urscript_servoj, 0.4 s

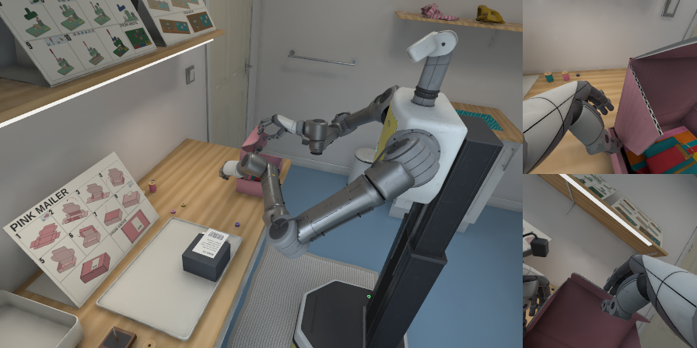R joints 26 50 -58 134 -34 -77 82, 574 -178 253, 72 1 -69, 69 0 72, 17, tips 16 35 134, 24 69 135, 7 69 136, -12 68 132. L joints 42 24 -59 98 19 -53 90, 654 -77 93, -1 -60 -80, -100 0 1, 56, tips 13 -14 134, 25 -87 136, 7 -87 135, -11 -88 131. Torso joints 819. Base. Camera 294 1006 851, 19 -81 -55, -96 -27 7
servoj([0.4551, 0.8665, -1.0043, 2.3421, -0.5898, -1.3481, 1.4237]) # right
rq_move(213) # right
set_thumb([0.016, 0.035, 0.134]) # right
set_index([0.024, 0.069, 0.135]) # right
set_middle([0.007, 0.069, 0.136]) # right
set_ring([-0.012, 0.068, 0.132]) # right
servoj([0.7287, 0.4160, -1.0253, 1.7076, 0.3392, -0.9327, 1.5750]) # left
rq_move(117) # left
set_thumb([0.013, -0.014, 0.134]) # left
set_index([0.025, -0.087, 0.136]) # left
set_middle([0.007, -0.087, 0.135]) # left
set_ring([-0.011, -0.088, 0.131]) # left
set_torso([0.819])
set_base([0.000, 0.000, 0.0000])

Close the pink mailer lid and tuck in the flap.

servoj([0.7012, 0.8622, -0.8515, 2.3965, 0.0708, -1.5889, 1.2565]) # right
rq_move(135) # right
set_thumb([0.013, 0.017, 0.134]) # right
set_index([0.024, 0.085, 0.135]) # right
set_middle([0.007, 0.084, 0.135]) # right
set_ring([-0.012, 0.085, 0.131]) # right
servoj([0.7180, 0.4084, -1.0306, 1.6925, 0.3134, -0.9192, 1.5747]) # left
rq_move(115) # left
set_middle([0.007, -0.087, 0.136]) # left
set_base([0.000, 0.000, -0.0002])
